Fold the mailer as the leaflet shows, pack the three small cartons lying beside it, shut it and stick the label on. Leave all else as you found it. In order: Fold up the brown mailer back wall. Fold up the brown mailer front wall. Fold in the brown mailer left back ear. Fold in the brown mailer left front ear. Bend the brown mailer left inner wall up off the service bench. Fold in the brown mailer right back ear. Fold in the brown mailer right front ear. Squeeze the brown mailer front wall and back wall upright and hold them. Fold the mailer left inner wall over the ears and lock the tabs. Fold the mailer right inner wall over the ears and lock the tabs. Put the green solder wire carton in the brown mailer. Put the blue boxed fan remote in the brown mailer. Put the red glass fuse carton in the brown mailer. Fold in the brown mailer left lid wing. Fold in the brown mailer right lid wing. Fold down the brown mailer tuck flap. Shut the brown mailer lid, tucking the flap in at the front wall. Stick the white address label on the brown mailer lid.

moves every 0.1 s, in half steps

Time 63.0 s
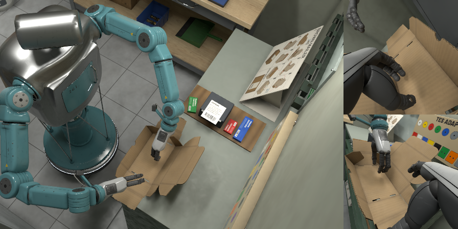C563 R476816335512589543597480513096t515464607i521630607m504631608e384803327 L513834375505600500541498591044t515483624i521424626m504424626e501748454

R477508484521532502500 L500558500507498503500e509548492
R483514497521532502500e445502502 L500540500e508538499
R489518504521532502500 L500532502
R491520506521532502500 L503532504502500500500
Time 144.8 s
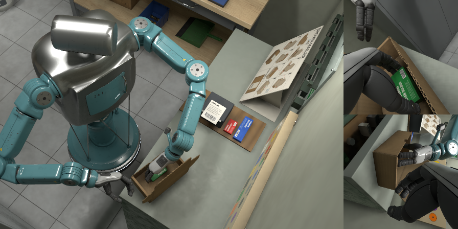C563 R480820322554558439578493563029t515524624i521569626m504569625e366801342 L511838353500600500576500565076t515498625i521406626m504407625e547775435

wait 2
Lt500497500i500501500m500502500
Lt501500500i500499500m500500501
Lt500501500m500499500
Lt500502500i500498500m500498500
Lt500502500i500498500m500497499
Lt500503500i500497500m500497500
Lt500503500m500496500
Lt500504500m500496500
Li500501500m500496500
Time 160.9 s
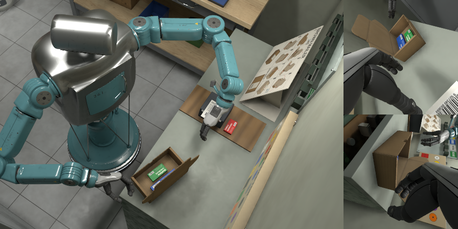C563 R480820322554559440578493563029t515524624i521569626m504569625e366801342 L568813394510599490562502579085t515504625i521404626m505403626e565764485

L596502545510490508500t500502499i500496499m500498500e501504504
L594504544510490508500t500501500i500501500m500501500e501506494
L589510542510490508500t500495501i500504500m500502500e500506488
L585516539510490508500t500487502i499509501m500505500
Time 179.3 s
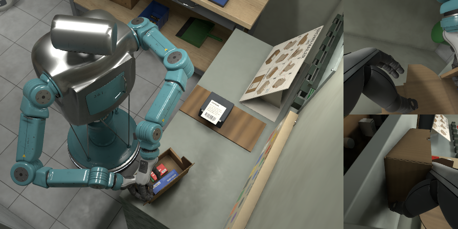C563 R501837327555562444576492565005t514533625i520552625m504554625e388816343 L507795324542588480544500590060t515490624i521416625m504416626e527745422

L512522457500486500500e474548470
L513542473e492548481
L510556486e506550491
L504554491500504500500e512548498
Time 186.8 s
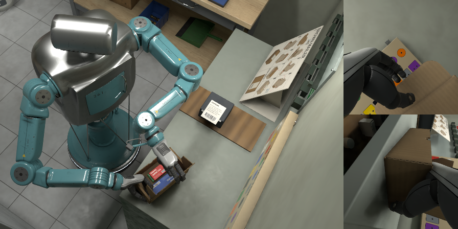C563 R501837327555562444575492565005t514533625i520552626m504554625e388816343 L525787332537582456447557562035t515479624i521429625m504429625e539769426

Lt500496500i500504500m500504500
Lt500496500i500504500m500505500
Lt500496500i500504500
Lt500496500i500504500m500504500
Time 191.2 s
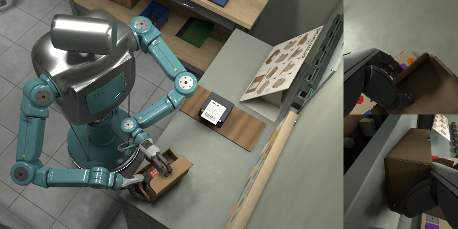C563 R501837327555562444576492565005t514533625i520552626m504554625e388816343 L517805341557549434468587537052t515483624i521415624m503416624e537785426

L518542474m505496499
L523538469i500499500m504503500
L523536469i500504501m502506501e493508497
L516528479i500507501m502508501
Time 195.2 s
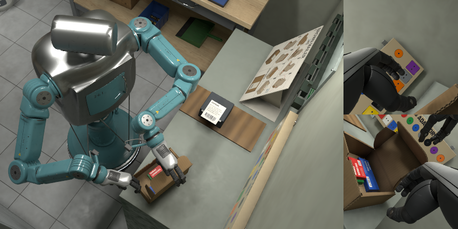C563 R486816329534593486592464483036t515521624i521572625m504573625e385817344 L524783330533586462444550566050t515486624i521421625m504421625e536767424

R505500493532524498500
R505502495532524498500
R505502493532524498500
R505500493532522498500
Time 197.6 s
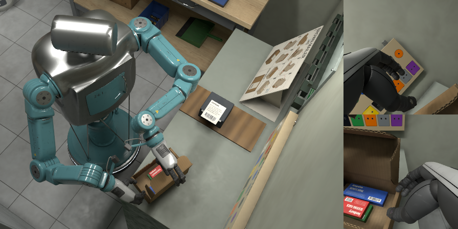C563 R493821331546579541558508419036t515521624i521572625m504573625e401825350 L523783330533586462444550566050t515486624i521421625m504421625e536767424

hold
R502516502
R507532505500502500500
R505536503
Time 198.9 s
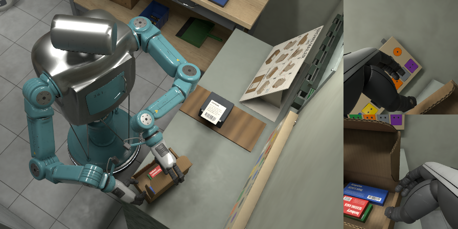C563 R494824331549578540558505418036t519520624i522571625m504573625e399827352 L522785332531588463443548567050t515486624i521421625m504421625e537768424

L489544508512502508500
Rt495503499i499500500 L496544503512500508500
R500530502t497507499i500497500m500498500 L502544498510500508500t500501501
Rt498509499i500496500 L507544493507500507500
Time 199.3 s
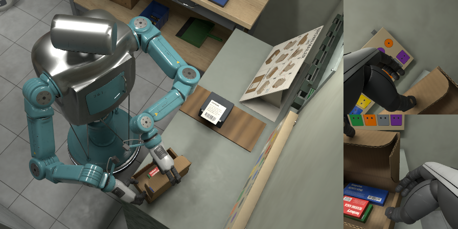C563 R494824331549578539557505418036t518520624i522571625m504572625e399827352 L520794334525592470441539570048t515484624i521421625m504421625e536772424

Ri499495500m500497500 L510538488507500505500e498510500
Rt497509499 L510530488e498504498
Rt496506499i498498500m500499500 Lt500502500
Rt496503500i498499500m500501500 L505508495t500502500
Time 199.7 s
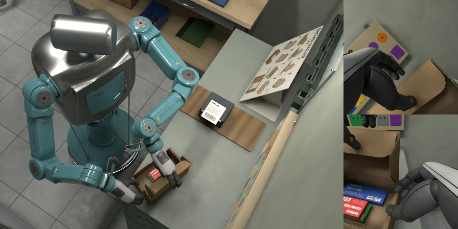C563 R494824330549578539557505418030t520525624i522570625m504570625e399827352 L521799333523593473440536572049t515485625i521421625m504421625e536774424

Rt496501500i499500500
Rt496500500 L503504495
Rt496499500i499501500m500501500 L502504498t500498500i500503500m500502500
Rt496498500 L495508507t500491500i500505500m500508500
Rm500501500 L488512514t500490500m500505500
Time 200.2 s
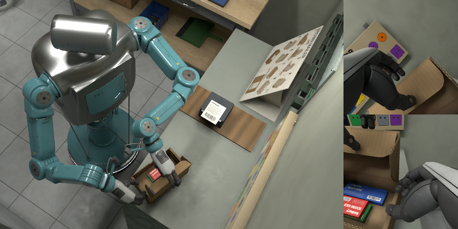C563 R494824331549578539557505418031t520525624i523570625m504571625e399827352 L520800334523593473440536572042t515481625i521424625m504425625e536774424

L488512512t500495500i500505500m500505500
L491510508t500496500i500505500m500504500
L492510510t500501500i500502500m500501500
L485512519t501489497i500507498m500503499
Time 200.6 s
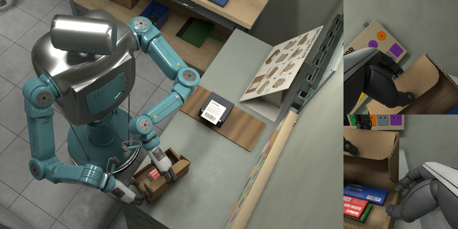C563 R494824331549578539557505418031t520525624i523570625m504572625e399827352 L518801337523593473440536571033t515477624i521428625m504428625e537775424

Rt495498501i498502501 L475518529t502478494i500513497m500506498
L468526536t503475492i500516496m500508498
L468538538t502483494i500512497m500506498e503518506
L472546536t501492498m500506499e503520506
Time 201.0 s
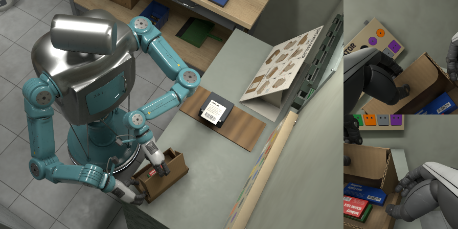C563 R494824331549578539557505418031t519525624i522570625m504572625e399827352 L511806344524593472440537571012t516461620i521435624m504434623e538778426

L477552529t499501501i500506499m500502500
L482552522t499504502i500502500m500500501
L488548514t499505502i500499501
L492542510t499504501i500498501m500498501
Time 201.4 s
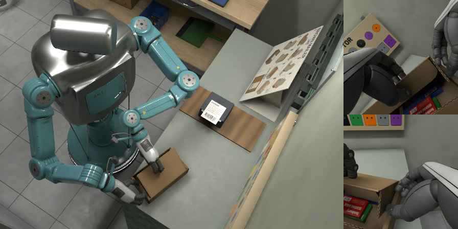C563 R494824331549578539557505418031t520525624i522570625m504572625e399827352 L507814349524593472440537571019t515469623i521435624m504434624e538783426

L497528505t500502501i500497501m500498501
Lt500501500
Li500498501m500499501
Lt500499500
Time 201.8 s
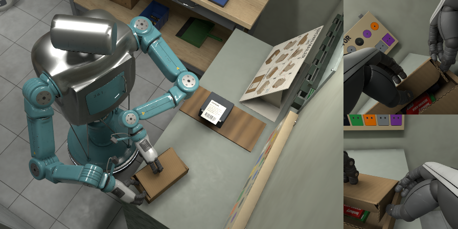C563 R494824331549578539557505418031t520525624i522570625m504572625e399827352 L506816350524593472440536571027t515474624i521432625m504432625e538785427

Lt500499500
hold
hold
hold
R501518504 L498512502t501498500
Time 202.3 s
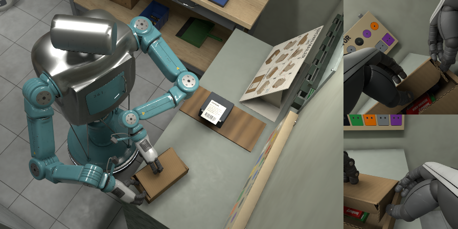C563 R494824331549578539557505418031t520525624i522570625m504572625e399827352 L506816350524593473440536572029t515475624i521432626m504431625e538785427

R500508502 L490520512
R500498502t496497500 L483524517503500504500
R500490502 L477522520505500505500i500500499
R498482498i500501500 L475524521505500505500e494508499
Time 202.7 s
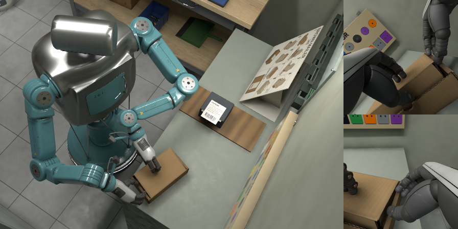C563 R494823331547579540557507418033t516523624i521572625m504572625e400826351 L503820353522594474439534572032t515476625i521430626m504428626e537788427

R493480495t499498500m500501500 L479526520
R493488495 L486524515
Rt500499500 L493522507t500499500
L497522505
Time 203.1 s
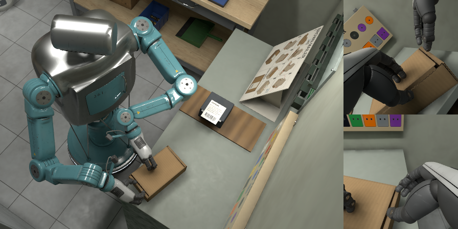C563 R493820330547579540557507418036t515521624i521572625m504573625e400825350 L500824356521594475439533572029t516474624i521431625m504428626e536790427

L497520505
L498514502t499501499
Lt499502500i500500501
hold
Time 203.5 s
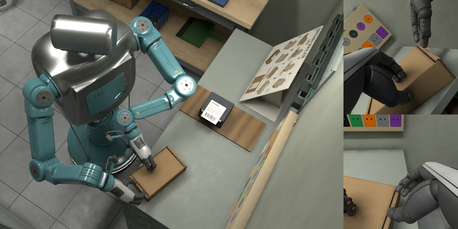C563 R493820330547579540557507418036t515521624i521572625m504573625e400825350 L500826357521594474439533572031t515475624i521430626m504429626e536791427

Lm501503499
hold
L500500500500500500500
Lm500504500
R500500500 Lm500503500
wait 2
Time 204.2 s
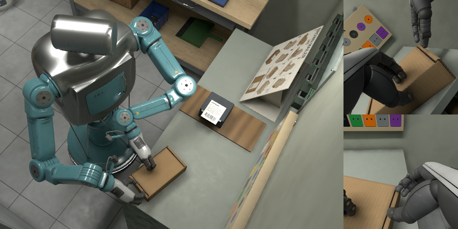C563 R493820330547579540557507418036t515521624i521572625m504573625e400825350 L499826357522594474439534572030t515476625i521430626m504432625e536791427

L502506500
R502500498 L502508500502500502500
L500510502
R502502500 Lm500501500
Lm500501500
Lm500501501
hold
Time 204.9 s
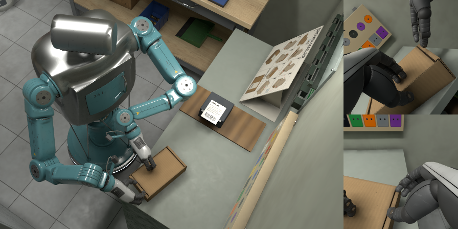C563 R493820330547579540557507418036t515521624i521572625m504573625e400825350 L499826357521594474439533572030t515476625i521430626m504431625e536791427

R496492503498496500500t500498500i500502500m500502500 L502494502t500502500i500498500m500498501
R491476506494490501500 L507468505
R491468506490482500500i500502500 L511444506m499498500
R496478503484476499500 L510434508e512464500
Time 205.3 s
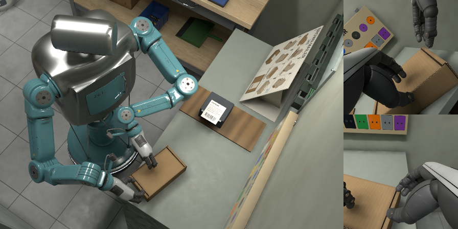C563 R492817331544580540563504422039t515520624i521574625m504574625e400823348 L501820358521595475439532572034t515478625i521428626m504429626e537789427

R502490498478472500500 L521442514505506503500m500499500e529464515
R505496495476470500500 L542456527512520508500e555472547
R507496497476468500500 L558466538516528511500e572480572
R507496497476468500500 L563470543516532511500e570480583
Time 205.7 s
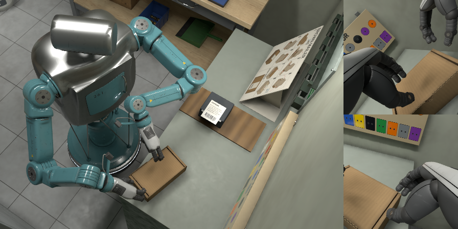C563 R492815330536587535578492438039t515520624i521574625m504575625e400820345 L508810363514597480447525581034t515478625i521428626m504428626e547782436

R505498495476468502500 L561476544518532511500
R505496495476470500500 L561478544520532510500
R505496495478470500500 L563482543520532509500
R504496497478470500500 L563484543520530507500
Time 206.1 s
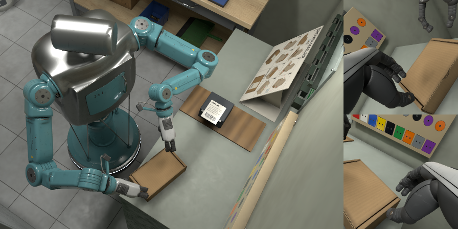C563 R493815329528592526590484459040t515520624i521574625m504575625e401816342 L520806373503600491466510594034t515478625i521428626m504428626e558779453

R503496495476470500500 L563488543521530506500
R505496495476468500500 L563492543521532504500
R506498497476468500500 L563496543521532502500
R506496497476470500500 L563500543523532502500
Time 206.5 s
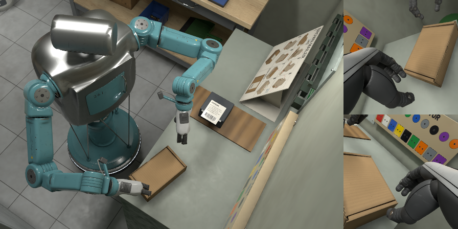C563 R494814328523596515596479484040t515520624i521574625m504575625e402813340 L533804383499600505488495599034t515478625i521428626m504428626e563777466

R504496497476470500500 L561502544523532502500
R504496497478468500500 L561500546522532500500
R504498497478468500500 L563500545522532498500
R504498497476470500500 L561502546522532496500e503484516
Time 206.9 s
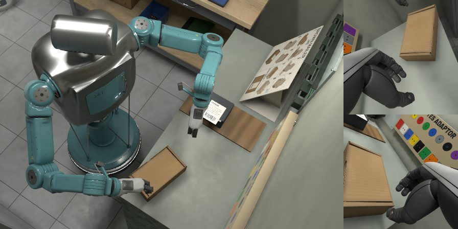C563 R494813327521598504597478510040t515520624i521574625m504575625e404810338 L546804393502598521511479597034t515478625i521428626m504428626e564775472

R504498497476470500500 L559504544521532494500
R504496497476470500500 L554506541521532494500
R504498497476468500500 L552510537521532492500
R503498495476468500500 L550510538521532492500
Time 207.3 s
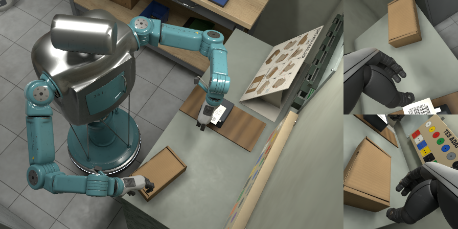C563 R495813326522597491592483535040t515520624i521574625m504575625e406807337 L558805402512594533532465588034t515478625i521428626m504428626e564773474

R503498495476470500500 L541514533521532490500
R503498495476470500500 L526526522520532488500
R504498497476470502500 L514528510517524491500
R502498498476468502500 L505516503507512497500
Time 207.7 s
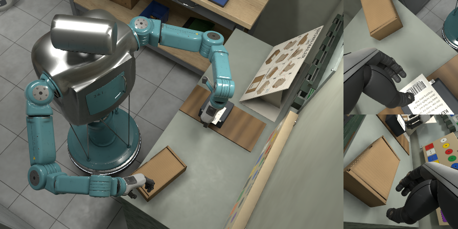C563 R496812324525595479582491557040t515520624i521574625m504575625e408804336 L565809408526587542546451574034t515478625i521428626m504428626e564773471

R502498498482476501500
R500498498492488499500 L500500500500500498500
hold
hold
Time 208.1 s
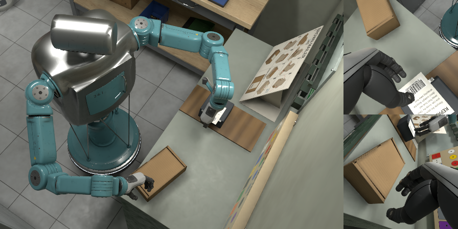C563 R496812324527593474575496566040t515520624i521574625m504575625e409803335 L565809408527587542547450573034t515478625i521428626m504428626e564773471

hold
L500520502
L500542502
L503552504500498500500
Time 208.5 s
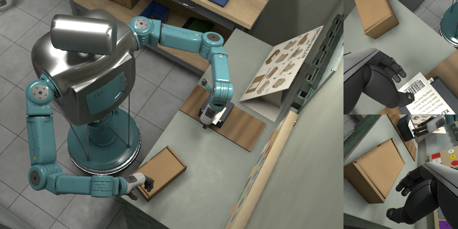C563 R496812324527593474575496566040t515520624i521574625m504575625e409803335 L565813408527587542547450573034t515478625i521428626m504428626e564775472

L503548504
L506536511
L509520517
L515508524
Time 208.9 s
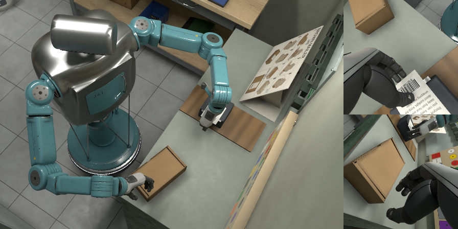C563 R496812324527593474575496566040t515520624i521574625m504575625e409803335 L566821410527586542546450573034t515478625i521428626m504428626e564779475

L517502523
L511500516
hold
hold
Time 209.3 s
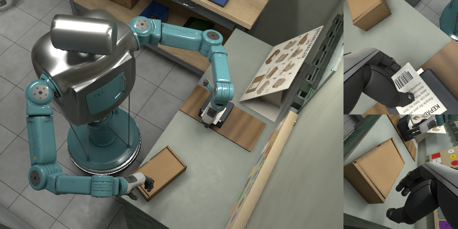C563 R496812324527593474575496566040t515520624i521574625m504575625e409803335 L569821413527587542546450573034t515478625i521428626m504428626e564779478

hold
L500498498t500494500i500507500m500506500
L500496498
L499494496i500507500m500506500
L499492496t500495500i500507500m500506500
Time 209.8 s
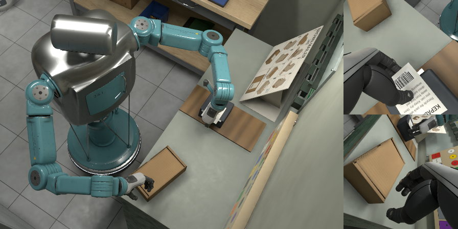C563 R496812324527593474575496566040t515520624i521574625m504575625e409803335 L569821413527587542546450573023t515473625i521435626m504434626e564779478

L499492496t500495500i500507500m500506500e502490498
L500492498t500495500i500507500m500506500
L500494498t500495499i500507499m500506499
L500494498t500495500i500507500m500506500
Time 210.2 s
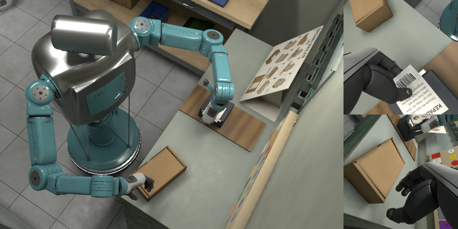C563 R496812324527593474575496566040t515520624i521574625m504575625e409803335 L569819412527587542546450573011t515467625i521442626m504441626e564777477

L500494498t500495500i500502499m500506500
L500492498m500505500
L500492498t500495500m500500499
L500494498t500495500
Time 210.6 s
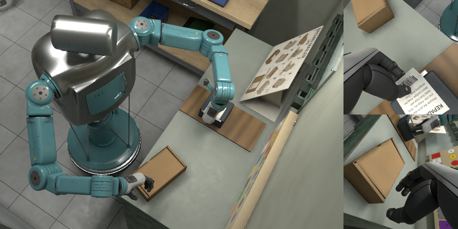C563 R496812324527593474575496566040t515520624i521574625m504575625e409803335 L568818412527587542546450573002t515462625i521445625m504445626e564776476

Lt500495500
Lt500498499i500501500m500502500
Lt501495498i499504499m500505499
Lt501492496i499507498m500506498
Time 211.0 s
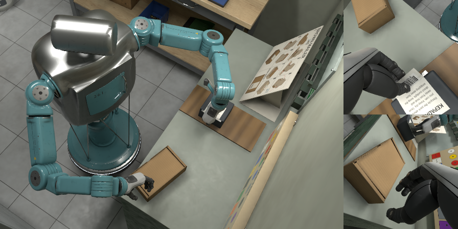C563 R496812324527593474575496566040t515520624i521574625m504575625e409803335 L568817412527587542546450573000t515459624i521445625m504445625e564776476

Lt501490496
Lm500503499
hold
L500490502t501491497
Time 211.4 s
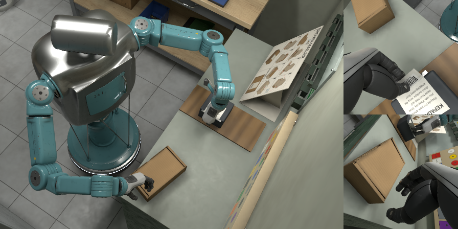C563 R496812324527593474575496566040t515520624i521574625m504575625e409803335 L568817412527587542546450573000t515458624i521447625m504447625e564776476

L503472506
L506456511
L509450515
L512446518
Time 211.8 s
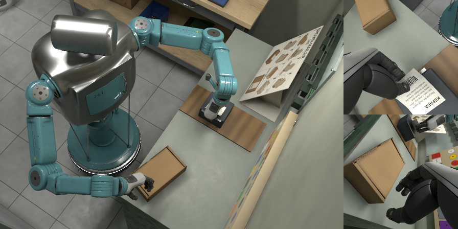C563 R496812324527593474575496566040t515520624i521574625m504575625e409803335 L569810414527587542546450573000t515458624i521447625m504447625e565773477

L514442522
L517438525
L517434527e499458516
L514448522e499458514
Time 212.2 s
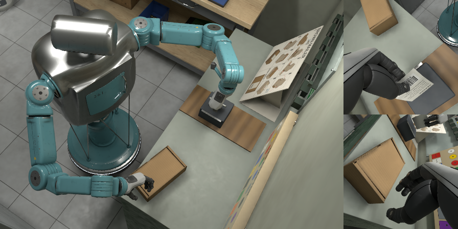C563 R496812324527593474575496566040t515520624i521574625m504575625e409803335 L573797419527587542546450573000t515458624i521447625m504447625e565767480

L508474511
L502496502
hold
L498500500500498500500
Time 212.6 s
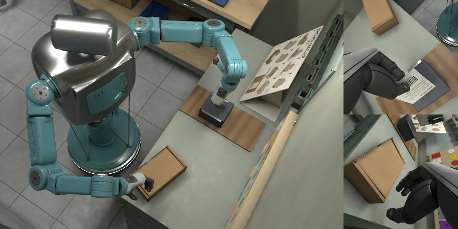C563 R496812324527593474575496566040t515520624i521574625m504575625e409803335 L574793420527587542546450573000t515458624i521447625m504447625e565764481

hold
L500500500t500492497m500504498
L497502496500504500500
L480504479504516499500
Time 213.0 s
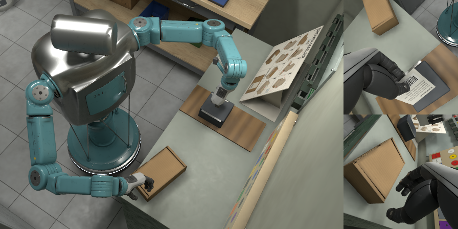C563 R496812324527593474575496566040t515520624i521574625m504575625e409803335 L573793420527587542546450573000t515458624i521447625m504447625e565764480

L460508463506528497500e497490460
L450510452507536495500e494480454
R500500500 L451510454507538493500e492482455
L451508454505538495500e489486453
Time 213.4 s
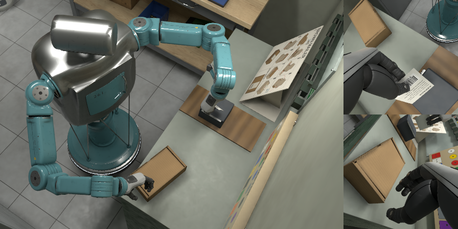C563 R496812324527593474575496566040t515520624i521574625m504575625e409803335 L565795411539583539560445558000t515458624i521447625m504447625e563762471

L451510454505536495500e487480454
L451510454505536493500
L451510456505536493500
L451508454503538493500
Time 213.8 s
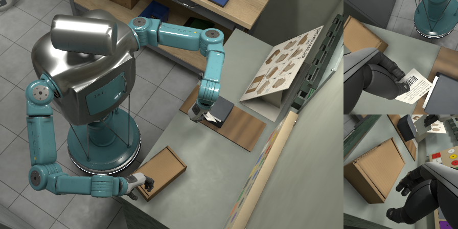C563 R496812324527593474575496566040t515520624i521574625m504575625e409803335 L555797401552580529570440538000t515458624i521447625m504447625e561759461

L451510456503538493500
L451510456502536491500
L451510456502536491500
L451510456502536491500
